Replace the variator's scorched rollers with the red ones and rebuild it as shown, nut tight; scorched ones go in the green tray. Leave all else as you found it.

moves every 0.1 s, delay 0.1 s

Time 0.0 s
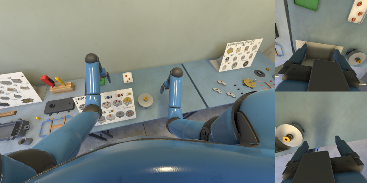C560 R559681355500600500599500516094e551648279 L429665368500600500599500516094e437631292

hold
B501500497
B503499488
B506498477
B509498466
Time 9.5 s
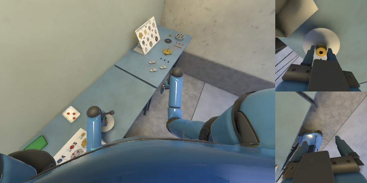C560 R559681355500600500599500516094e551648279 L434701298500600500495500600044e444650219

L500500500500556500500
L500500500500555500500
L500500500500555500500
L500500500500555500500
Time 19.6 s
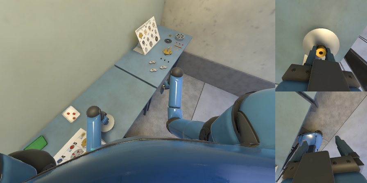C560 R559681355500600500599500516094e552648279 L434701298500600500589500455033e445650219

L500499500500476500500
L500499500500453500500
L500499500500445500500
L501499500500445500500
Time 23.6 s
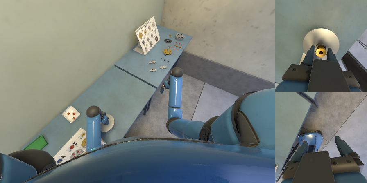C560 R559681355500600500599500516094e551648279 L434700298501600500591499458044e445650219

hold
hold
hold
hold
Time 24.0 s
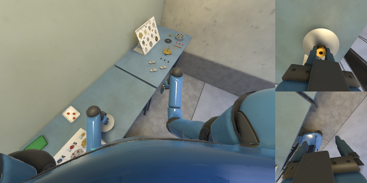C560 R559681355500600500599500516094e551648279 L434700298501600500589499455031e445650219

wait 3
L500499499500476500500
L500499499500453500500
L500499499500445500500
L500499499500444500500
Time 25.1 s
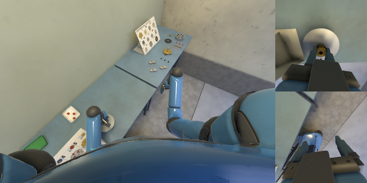C560 R559681355500600500599500516094e552648279 L434700298500600500559500581031e445650219

L501499500499444500500
L501499500499444500500
L501499500499445500500
L501499500499445500500
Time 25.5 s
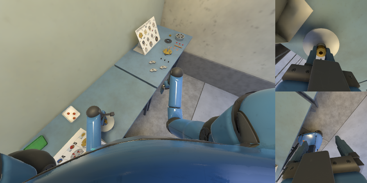C560 R559681355500600500599500516094e552648279 L434700298500600500478500598031e445650219

L501499500499444500500
L501499500500444499500
L501500500500445499500
L501500500499448499513
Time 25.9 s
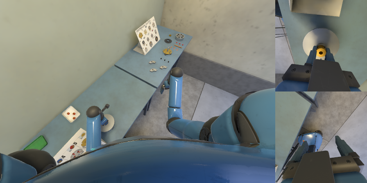C560 R559681355500600500599500516094e552648279 L434700298500600500412500548031e445650219

L501500500500468499500
L501500500500489500500
hold
hold
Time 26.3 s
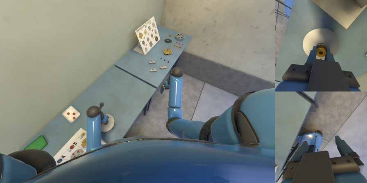C560 R559681355500600500599500516094e552648279 L434700298500600500402500521035e445650219

hold
L500499500500504499500
L500499500500524499500
L499500500500545500500
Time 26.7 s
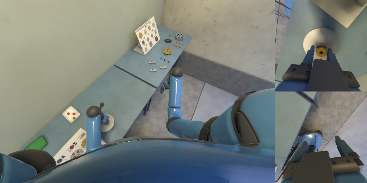C560 R559681355500600500599500516094e551648279 L434700298501600500407501536044e444650219

L500500500500554500500
L500500500500555500500
L500500500500555500500
L500500500500556500500
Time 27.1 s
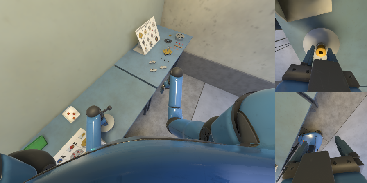C560 R559681355500600500599500516094e552648279 L434700298500600500454500589044e445650219

L500499500501556500500
L500499500501555500500
L500500499500555500500
L500500500500556500500
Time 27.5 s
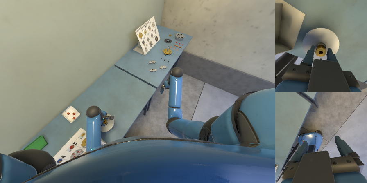C560 R559681355500600500599500516094e551648279 L434700298500600500536500593044e444650219

L500500500500555500500
L500500500500555500500
L500500500500556500500
L500499500500556500500
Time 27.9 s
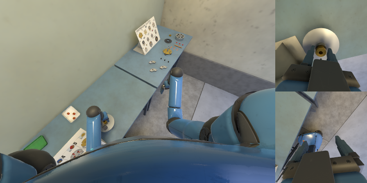C560 R559681355500600500599500516094e551648279 L434700298501600500594500534044e444650219

L500499500500555500500
L500500500500551500476
L500500499500532500500
L500500499500511500500
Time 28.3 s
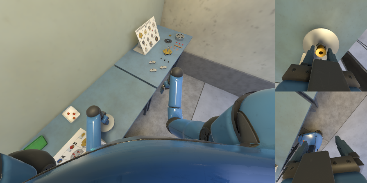C560 R559681355500600500599500516094e551648279 L434700298501600500591499459041e444650219

L500500500
hold
hold
L500500500500476500500
L500500500500453500500
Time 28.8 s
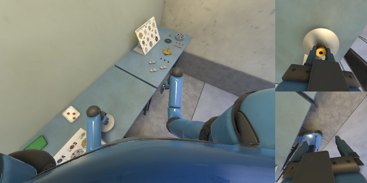C560 R559681355500600500599500516094e551648279 L434700298500600500591499459033e445650219

L500500500500445500500
L500500500500445500500
L501500500500445500500
L501500500500444500500
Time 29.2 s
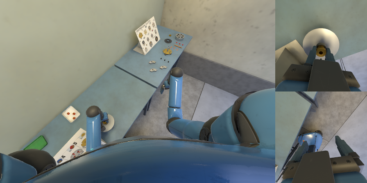C560 R559681355500600500599500516094e551648279 L434700298500600500592500540033e445650219

L501500500499444500500
L501500500499445500500
L501500500500445500500
L501500500500444500500
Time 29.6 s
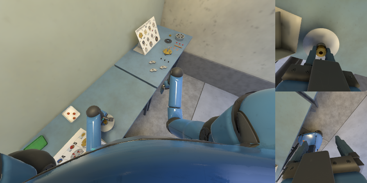C560 R559681355500600500599500516094e552648279 L434700298500600500521500598033e445650219

L501500500500444500500
L501500500500444500500
L501500500499445500500
L501500500499445500500
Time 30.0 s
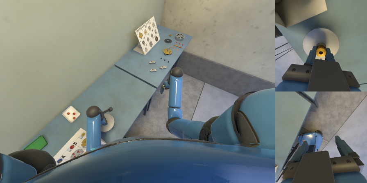C560 R559681355500600500599500516094e552648279 L434700298500600500448500586033e445650219

L501500500500444500500
L501500500500448500511
L501500500500468499500
hold
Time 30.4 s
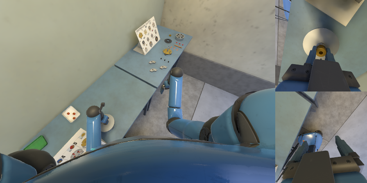C560 R559681355500600500599500516094e552648279 L434700298500600500403500523033e445650219

hold
L501500500500500500500
hold
L499500500500504500500
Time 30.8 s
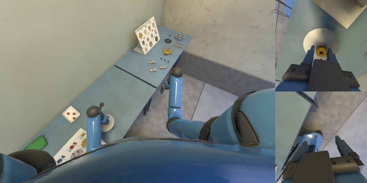C560 R559681355500600500599500516094e551648279 L434700298500600500402500521044e444650219

L499500500500524500500
L500499500500545500500
L500499500500554500500
L500500500500555500500
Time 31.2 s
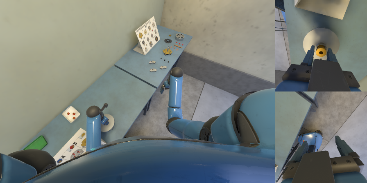C560 R559681355500600500599500516094e552648279 L434700298500600500422500563044e445650219

L500500500500555500500
L500500500500555500500
L500500500500556500500
L500500500500556500500
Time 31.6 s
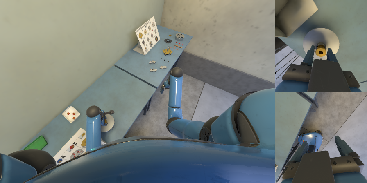C560 R559681355500600500599500516094e551648279 L434700298500600500495500600044e444650219

L500499500500555500500
L500499499500555500500
L500500499500556500500
L500500500500556500500
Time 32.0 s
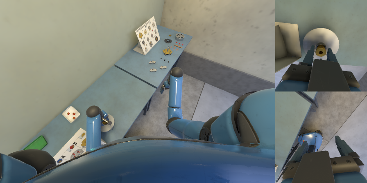C560 R559681355500600500599500516094e551648279 L434700298500600500579500562044e444650219

L500500500500555500500
L500500500500555500500
L500500500500556500500
L500500500500552500476
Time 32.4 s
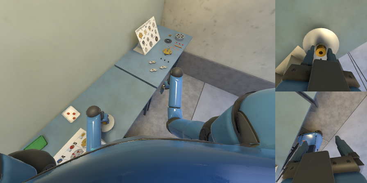C560 R559681355500600500599500516094e551648279 L434700298500600500598500482044e444650219

L500500500500532500500
L500499500500511500500
hold
hold
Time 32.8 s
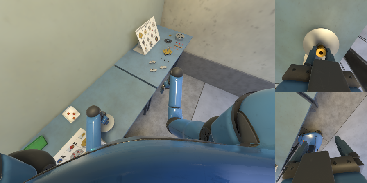C560 R559681355500600500599500516094e552648279 L434700298500600500589500455033e445650219

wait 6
L501498499
hold
hold
hold
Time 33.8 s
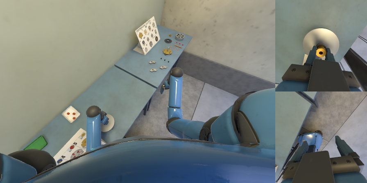C560 R559681354500600500599500516094e552648279 L434700298500600500589500455033e445650219

L500498499500476500500
L500498499500453500500
L501498499500445500500
L501498499500444500500
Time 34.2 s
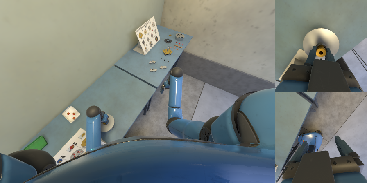C560 R559681354500600500599500516094e552648279 L434700298500600500600500510033e445650219

L501498499500445500500
L501498499500445500500
L501498499500445500500
L501498499499444500500
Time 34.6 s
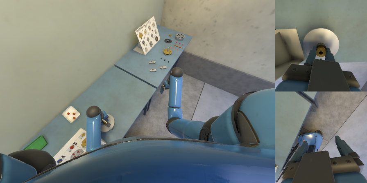C560 R559681354500600500599500516094e552648279 L434700298500600500567500574033e445650219

L501498499499444500500
L501498499500445500500
L501498499500445500500
L501498500500444500500
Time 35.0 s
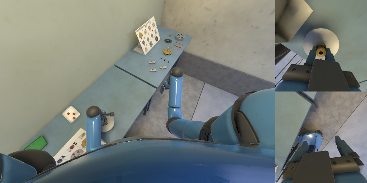C560 R559681354500600500599500516094e552648279 L434700298500600500489500599033e445650219

L501498500500444500500
L501498500500445499500
L501498500500445499500
L501498500500448500511
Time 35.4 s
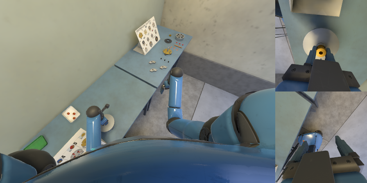C560 R559681355500600500599500516094e552648279 L434700298500600500418500557033e445650219

L501498500500468500500
L501498500500489499500
hold
L500500500500504500500
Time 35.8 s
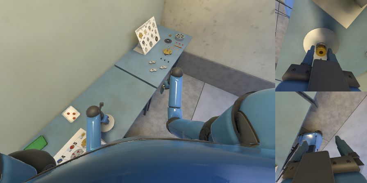C560 R559681355500600500599500516094e551648279 L434699298501600500402500521044e444650219

L500500500500523500500
L500500499500544500500
L500500499500554500500
L500500500500556500500
